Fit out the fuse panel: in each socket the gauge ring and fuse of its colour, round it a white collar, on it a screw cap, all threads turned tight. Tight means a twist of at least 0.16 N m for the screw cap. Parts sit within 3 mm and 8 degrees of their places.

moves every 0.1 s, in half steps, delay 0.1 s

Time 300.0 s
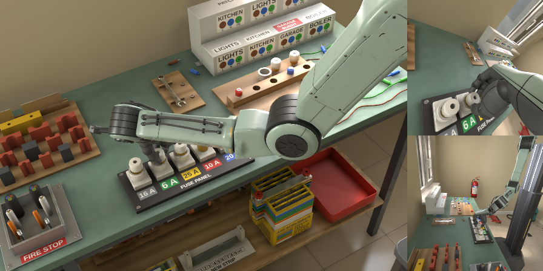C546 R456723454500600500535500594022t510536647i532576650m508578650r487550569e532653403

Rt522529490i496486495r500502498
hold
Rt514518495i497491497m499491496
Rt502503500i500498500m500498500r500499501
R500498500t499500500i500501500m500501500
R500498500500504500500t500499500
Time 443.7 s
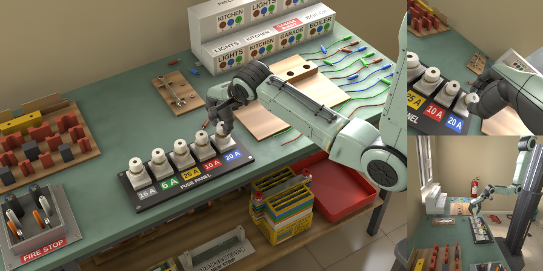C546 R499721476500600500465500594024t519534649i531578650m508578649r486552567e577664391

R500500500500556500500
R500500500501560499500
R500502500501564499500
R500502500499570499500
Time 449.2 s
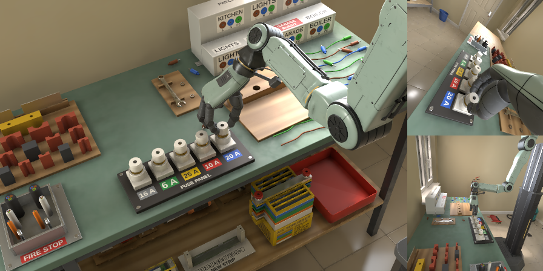C546 R499721477500600499401500485024t519534648i531578650m508578649r487548576e567662408

R499500499501570501500t504528490i498486495m500489495r500500497
R500500500501566501500m500488495r500501497
R500500500501562501500r500501497
R499500499503556500500r500501497
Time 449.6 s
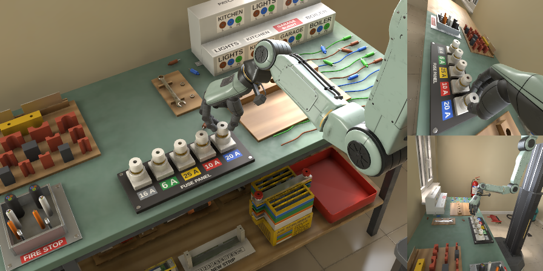C546 R499722476500600499407500537024t519535648i531578649m508578649r487549572e573663395

R499500499501552499500
R497500500500550500500r500501497
R500500500501550501500
R500500500501550501500
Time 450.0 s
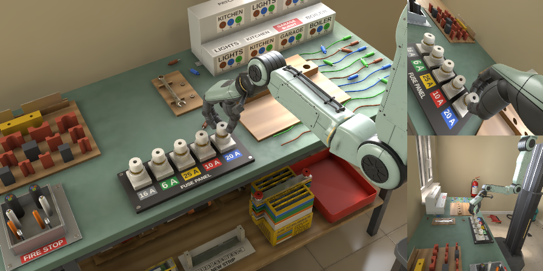C546 R499722476500600499429501571024t519535648i531577649m508578649r487550569e577664390

R497500500500550500500r500501499
R499500501500550500500
R499500501500550500500
R499500501501552499500
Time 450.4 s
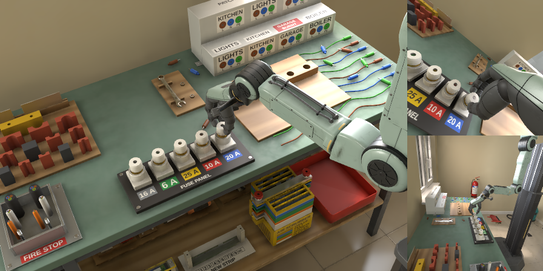C546 R499722476500600500461500592024t519535648i531578649m508578649r486551567e577664391

R499500501501556499500
R499500501500560500500
R499500501499564499500
R499500501499568499500t505528491
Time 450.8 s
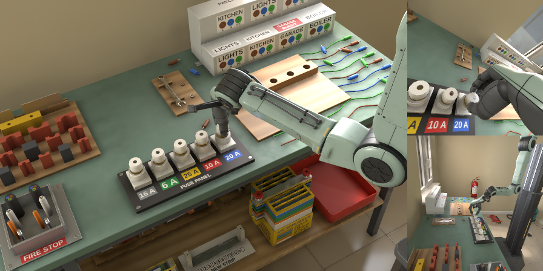C546 R499722476499600500504500600024t519535648i531577649m508578649r486551567e570663396

R499500501499574499500
R500500500499580499500
R500500500499586499500t509528490m499487495
R503500500499590499500
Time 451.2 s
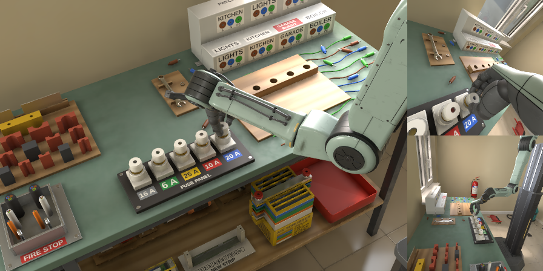C546 R498722476499600500557500582023t515535648i531577649m509579649r486551567e555661405

R503500500499578499500t512527490i497487496
R503500497497560497500t516527491m498484494
R505500494497536497500t521527491
R507502493499516499500t517526491i497490497m498481492
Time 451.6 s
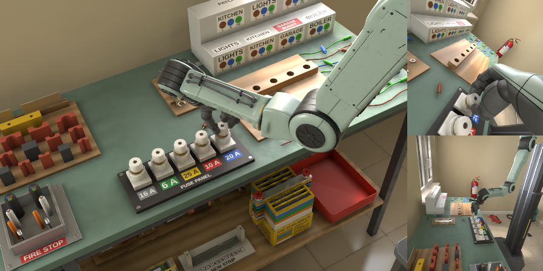C546 R497721477500600501590500544022t515537647i531574649m508582650r487551567e544656413

hold
Rt511527491m499484494
hold
Rt504525491i498488496m500486494
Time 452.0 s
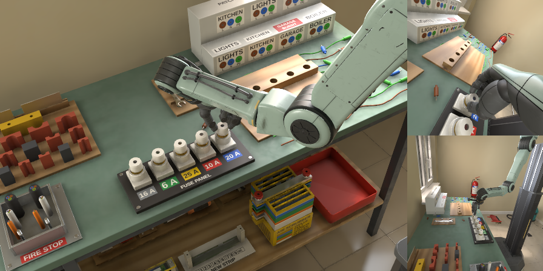C546 R498721477500600501591500541019t526538647i531575649m507578649r487551567e543656413

Rt500523492i498488496
hold
Rt499521493i498490497m500487495
Rt500509498i499495499m500494498
